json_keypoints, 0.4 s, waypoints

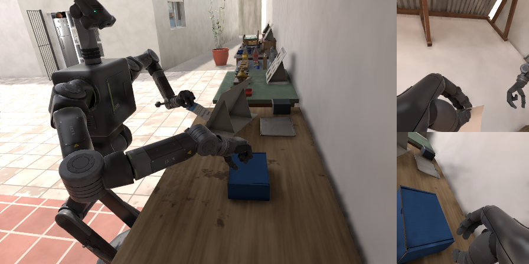R 543 -169 195, 21 23 -95, 64 70 31, 24, tips 15 27 125, 24 66 125, 6 66 125, -10 40 66, -22 39 60. L 299 241 261, 62 -72 -32, -30 16 -94, 0, tips 15 -40 123, 24 -50 124, 6 -52 125, -10 -43 56, -22 -42 51. Base. Camera 567 -913 664, -18 89 -42, 98 17 -8
{"right": {"points": [518.3, -196.1, 309.4, 529.2, -184.4, 188.4, 557.5, -153.3, 202.1], "thumb": [15.3, 27.2, 124.8], "index": [23.5, 66.3, 125.1], "middle": [6.3, 66.3, 125.5], "ring": [-9.9, 39.9, 66.1], "little": [-21.7, 39.4, 59.7]}, "left": {"points": [224.7, 327.5, 299.7, 296.0, 243.1, 251.9, 302.0, 239.9, 270.7], "thumb": [14.6, -40.0, 123.5], "index": [23.5, -50.0, 124.4], "middle": [6.1, -52.1, 124.8], "ring": [-9.9, -43.4, 55.7], "little": [-22.0, -42.1, 50.9]}, "base": [0.0, 0.0, 0.000]}

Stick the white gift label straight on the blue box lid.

{"right": {"points": [544.9, -186.1, 277.6, 558.8, -166.0, 158.0, 582.4, -132.9, 174.4], "thumb": [15.4, 26.9, 124.8], "index": [23.5, 66.2, 125.6], "middle": [6.3, 65.4, 124.9], "ring": [-10.2, 39.9, 66.5], "little": [-21.2, 39.0, 60.0]}, "left": {"points": [336.5, 209.8, 293.0, 396.2, 116.5, 245.7, 402.8, 113.5, 264.3], "thumb": [15.0, -49.5, 120.2], "index": [21.6, -43.2, 121.5], "middle": [6.1, -49.2, 123.8], "ring": [-10.0, -43.7, 55.5], "little": [-21.6, -42.1, 50.9]}, "base": [0.1, -0.1, 0.000]}
